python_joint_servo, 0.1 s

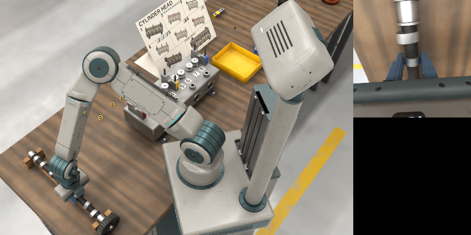R joints 42 54 44 117 114 -38 -79, 499 -47 53, 0 1 -100, -80 -60 -1, 29. Torso joints 593. Base. Camera 278 610 1312, -13 -59 -80, -98 22 0
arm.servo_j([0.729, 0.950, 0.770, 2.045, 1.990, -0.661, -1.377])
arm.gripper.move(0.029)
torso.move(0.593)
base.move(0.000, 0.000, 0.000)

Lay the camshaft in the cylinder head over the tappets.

arm.servo_j([0.736, 0.943, 0.777, 2.048, 1.996, -0.664, -1.383])
arm.gripper.move(0.000)
